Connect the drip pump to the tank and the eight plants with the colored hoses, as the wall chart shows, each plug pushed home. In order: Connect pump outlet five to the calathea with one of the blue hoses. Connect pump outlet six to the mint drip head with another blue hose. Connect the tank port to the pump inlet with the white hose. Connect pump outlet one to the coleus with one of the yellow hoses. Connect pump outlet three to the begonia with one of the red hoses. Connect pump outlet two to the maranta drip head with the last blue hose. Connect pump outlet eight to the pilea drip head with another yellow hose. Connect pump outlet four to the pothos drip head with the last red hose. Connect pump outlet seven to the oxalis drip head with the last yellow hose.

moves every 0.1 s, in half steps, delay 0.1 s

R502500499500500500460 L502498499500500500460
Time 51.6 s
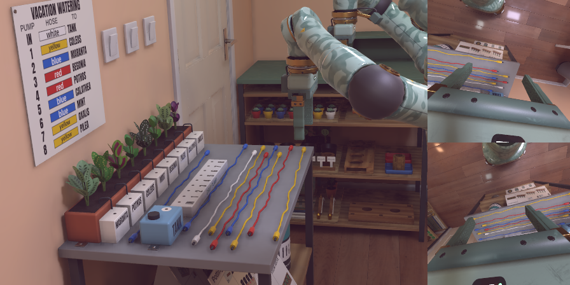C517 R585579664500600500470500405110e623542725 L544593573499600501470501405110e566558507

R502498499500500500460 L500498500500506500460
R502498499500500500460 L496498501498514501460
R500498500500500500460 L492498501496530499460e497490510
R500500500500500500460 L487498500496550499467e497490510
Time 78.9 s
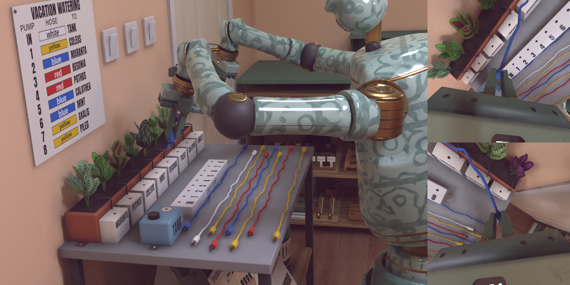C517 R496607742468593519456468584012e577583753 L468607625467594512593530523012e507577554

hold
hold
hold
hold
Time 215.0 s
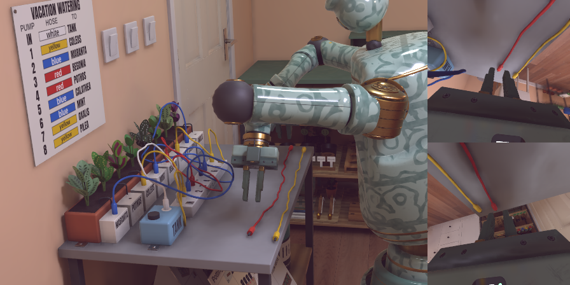C517 R551644729514582556405496530019e584579756 L515643594485583446597504477019e507571558

R519526515504494492500 L502526461
R510512512 L498512480
hold
hold
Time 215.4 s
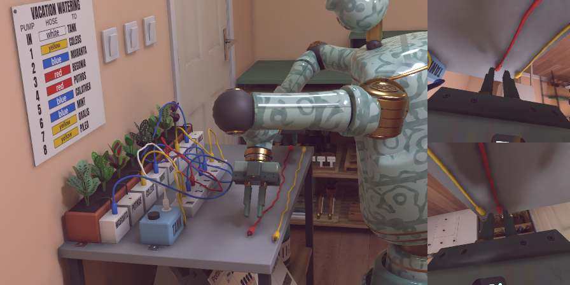C517 R555649731516579559403500526019e584583756 L515648587484579441597500474019e507576556

hold
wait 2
R500498500502500499500
R501500502 L502500499500502500500
R502504506500502500500 L501504496500506500500
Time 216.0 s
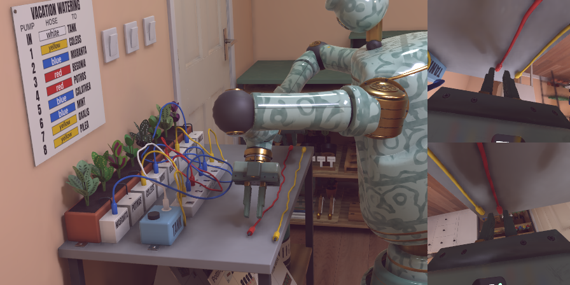C517 R555649731516579560403500526019e584583756 L515648587484579441597500474019e507576556

R502508512 L499508490500508500500e500518487
R503514516500502500500 L497516484500510500500
R504520520500502500500 L495522483500512500500
R504520518 L495522485
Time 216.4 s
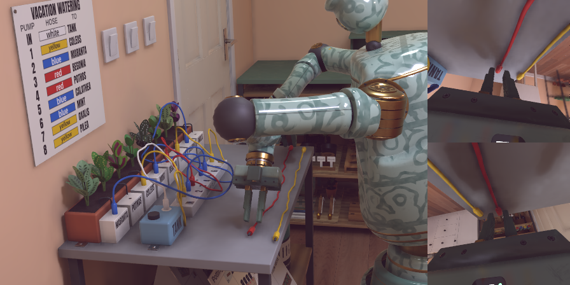C517 R555651734517579559404500527019e586585757 L514651585481579442595500468019e507579553

R504518513 L498518486498504501500
R502512508 L499512490
R503508503 L499508496
hold
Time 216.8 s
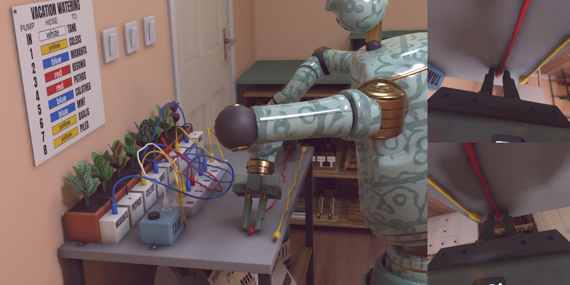C517 R555655737517579559404500528019e589588758 L514655582479579442594500466019e508583550

hold
R500500500
R500500500500502500481 L500500500502500499481
hold
R500500500500500500500
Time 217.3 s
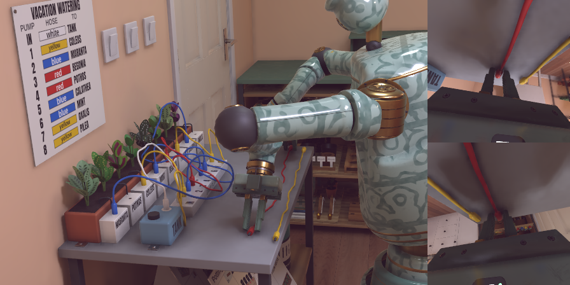C517 R556655737517579559404500528013e589588758 L514655583479579442594500465013e508583550

hold
L502500499
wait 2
R499490496 L498490501
R495478491 L494478502501500502500
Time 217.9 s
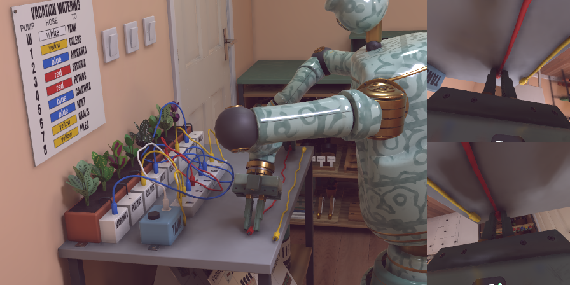C517 R555655737517579559404500528012e588588758 L514655583479579443594500465012e508583550

R486460477495504506500 L485460507506496505500
R476448464490508509500 L476446510513490506500
R464438446485512518500 L465438515522482510500
R456436434480516523500 L456436520530476514500
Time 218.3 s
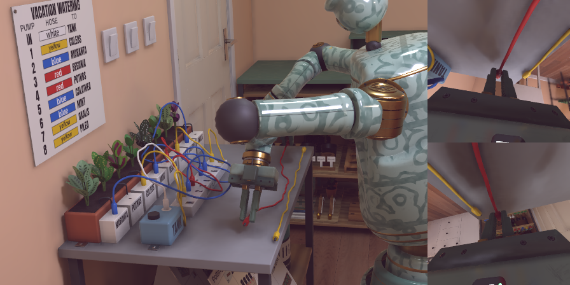C517 R553648732516581556405498530012e586583757 L511647584479581446595504469012e509577548

R452436427475520527500 L451436524535472516500
R448436424471522528500 L450434527538470519500
R446436423472522530500 L450436527540470519500
R446438423472522532500 L448438527540468519500
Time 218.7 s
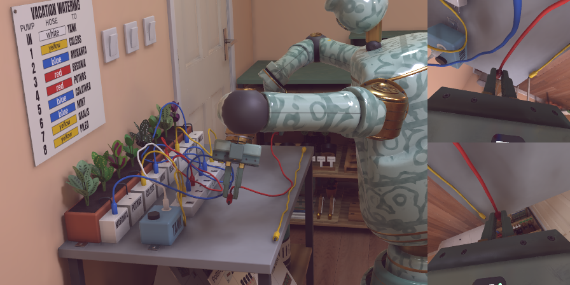C517 R543634717506591540411487544012e581575754 L501634589478590462598520490012e513571539

R446448423470522533500 L447446525540468519500
R443458421470522533500 L445456526540470519500
R443470420470522531500 L445470526540470519500
R441480420470520533500 L445480526540470521500
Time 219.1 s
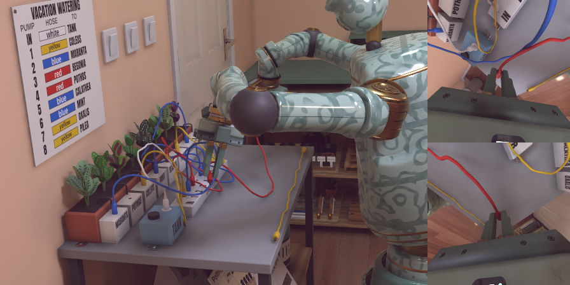C517 R530622699487597519425478563012e574571750 L488622595471595486592532523012e516571531

R441486420470520533500 L444486528540470521500
R441486420470522533500 L444488528540470519500
R441486420470522533500 L443488526540468519500
R441486420470522533500 L443486526540468521500
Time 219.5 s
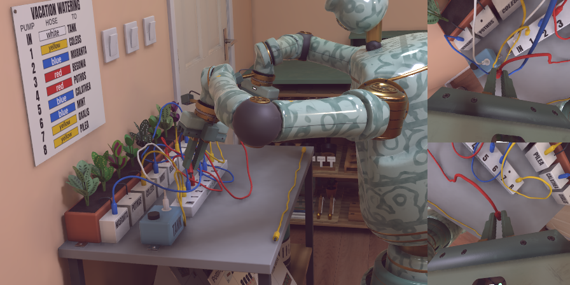C517 R517619682468595503441478578012e567574745 L476618600460591504579532552012e517576529

R442486422470522533500 L445486526540470521500
R442486422469522533500 L445486524542470520500
R443494428470520533500 L447494523540470519500
R449510439472520532500 L452504522538470519500
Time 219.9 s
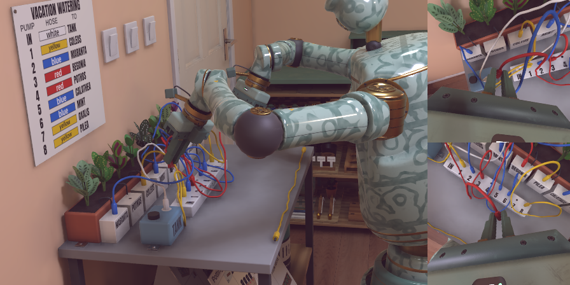C517 R505616666447584491459484590012e559579738 L464615605445581519560523577012e517581528

R458536459474520529500 L460524519535474518500
R467558475475518527500 L469538514533476517500
R474570485478516524500 L476548510530478514500
R479572492482514523500 L482550508525480513500
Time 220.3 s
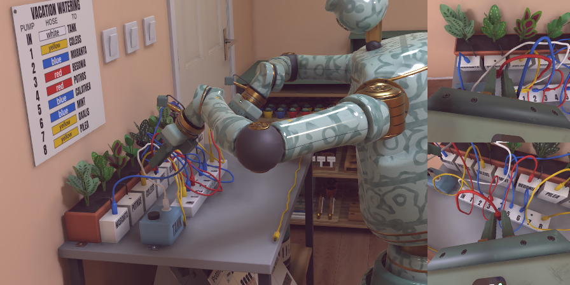C517 R497623659432572486472493596012e557589735 L456620608433570525544511589012e517588527

R484556497486510517500 L489540506518486509500
R491536499491506511500 L495526506513492506500
R498518501 L501512502
hold
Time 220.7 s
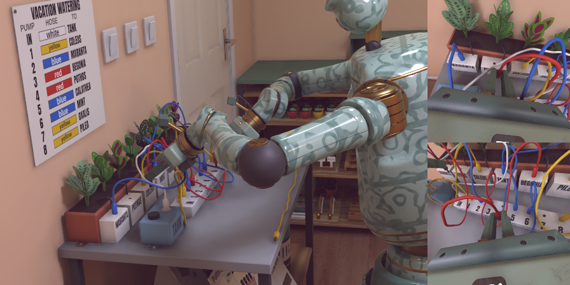C517 R493634657423562484480500598012e559603735 L453627609426562526533500594012e518595527

R502502499 L502500499
hold
hold
hold
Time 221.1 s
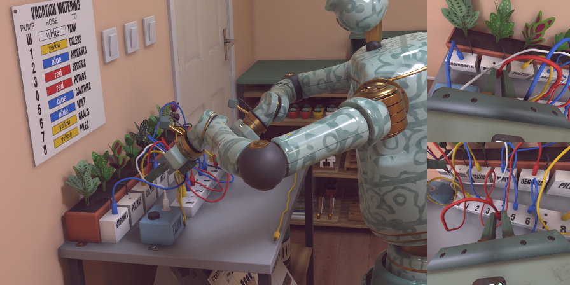C517 R493635657423562484480500598012e559604735 L453628609425561526533500594012e518595527

hold
hold
R489502497 L488502502
R471506495 L472504505
R451512491 L451510505
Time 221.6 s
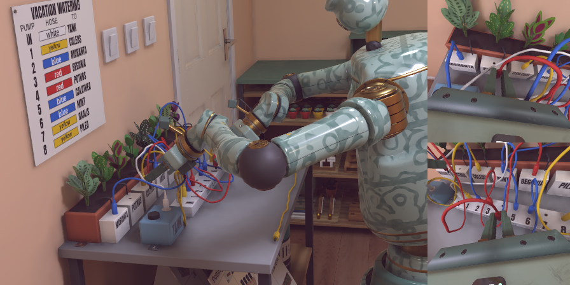C517 R492636657423562485480500598012e558604733 L451629610425561526533500594012e518596529

R442516489 L443512506
R449518491 L451514505
R463518495 L468512506
R479516500 L484510503
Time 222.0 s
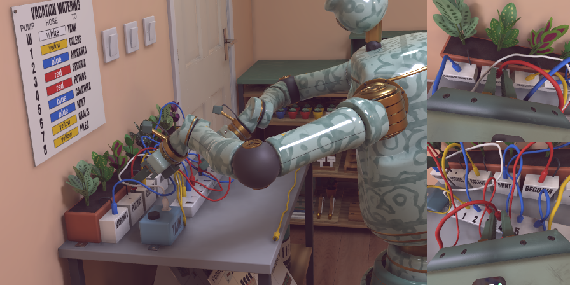C517 R481640655423562485480500598012e555605729 L440632611426561526533500594012e515597533

R489514506 L494508502
R499508509 L500506500
R504502511
R506500506
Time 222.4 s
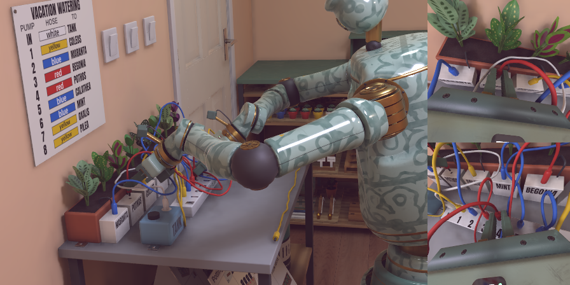C517 R479642656423562484480500598012e556606729 L439633611425561526533500594012e515598534

R506500505
hold
R503498501
hold
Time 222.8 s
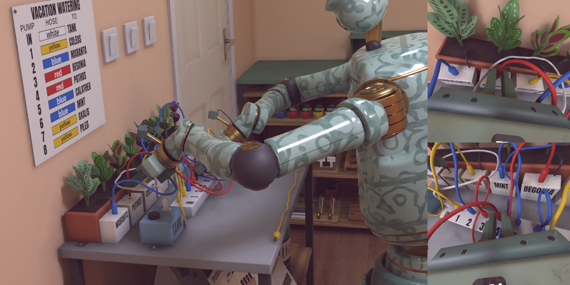C517 R479642657423562484480500598012e556606730 L439633611425561526533500594012e515598534

R502498499
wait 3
L499500498
R502498499 L499504498
L499508498
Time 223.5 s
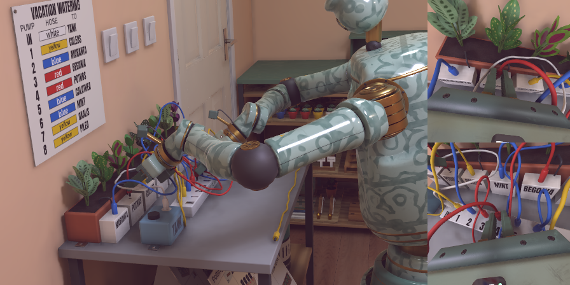C517 R480642657423562484480500598012e556606730 L439633611425561526533500594012e515598534

R499504498 L500508500
R497508499 L500510500
R500512500 L500510500
R501514502 L500514500
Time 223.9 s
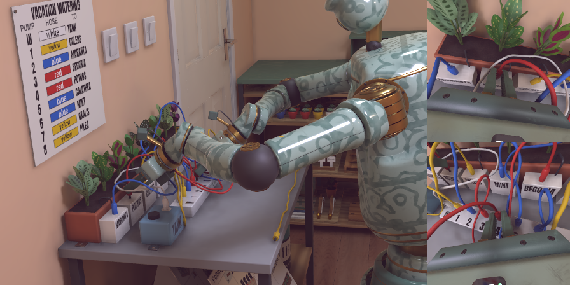C517 R479643657423561485480500598012e556607730 L439635611425561526533500594012e515599534

R502518499 L500516500
R502518499 L500518500
R500520500 L500520500
R500522500 L500524500
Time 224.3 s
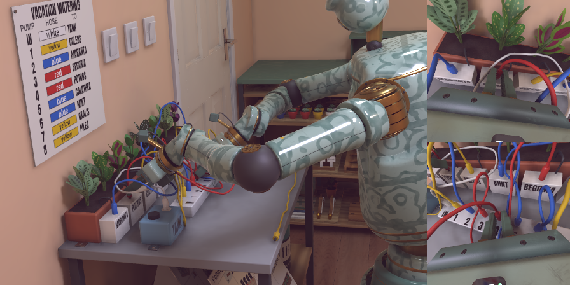C517 R480644657422560485480499598012e557608730 L439636611424560527533500594012e516600534

R499526498 L500528500
R499528498 L500530500
R499528498 L500530500
R499532498 L500534500
